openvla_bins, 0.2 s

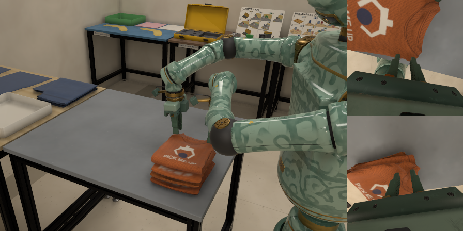R 14 49 1152, 8 91 41, 36 -41 84, 26. L 135 79 1102, -12 87 49, 36 -42 83, 26. Base. Camera 686, 3 -89 -45

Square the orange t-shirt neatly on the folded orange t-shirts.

126 121 120 128 128 128 61 127 121 119 128 128 128 60 128 128 128
